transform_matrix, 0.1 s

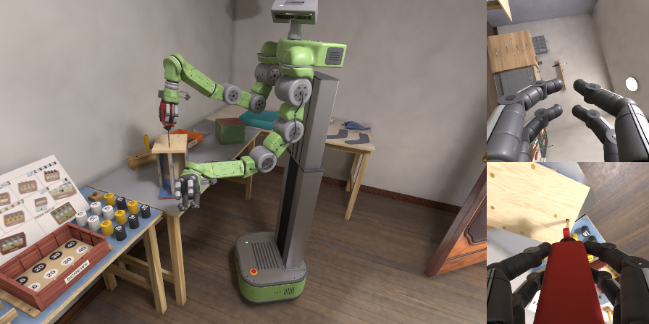R 605 24 1231, 20 8 -98, -38 92 0, 35, tips 17 -25 145, 18 25 145, -18 26 146, -18 -23 145. L 505 562 1172, 8 97 21, 17 -22 96, 11, tips 18 14 147, 18 -14 146, -18 -14 147, -18 14 146. Base. Camera 459 1170 1620, -17 -87 -47, -98 16 5
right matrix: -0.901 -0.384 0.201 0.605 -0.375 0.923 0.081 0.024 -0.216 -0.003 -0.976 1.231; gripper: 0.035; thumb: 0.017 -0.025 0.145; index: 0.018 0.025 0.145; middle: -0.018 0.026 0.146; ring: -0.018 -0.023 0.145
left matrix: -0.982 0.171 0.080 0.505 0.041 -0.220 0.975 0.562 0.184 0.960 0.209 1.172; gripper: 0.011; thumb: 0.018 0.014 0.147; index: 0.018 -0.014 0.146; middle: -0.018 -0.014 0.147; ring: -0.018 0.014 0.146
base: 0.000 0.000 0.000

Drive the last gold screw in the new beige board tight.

right matrix: -0.902 -0.384 0.198 0.604 -0.376 0.923 0.079 0.024 -0.213 -0.003 -0.977 1.216; gripper: 0.020; thumb: 0.018 0.014 0.124; index: 0.018 -0.027 0.111; middle: -0.018 -0.028 0.111; ring: -0.018 0.027 0.111
left matrix: -0.982 0.171 0.080 0.504 0.041 -0.220 0.975 0.562 0.185 0.960 0.209 1.172; gripper: 0.012; thumb: 0.018 0.014 0.146; middle: -0.018 -0.014 0.146; ring: -0.018 0.014 0.147
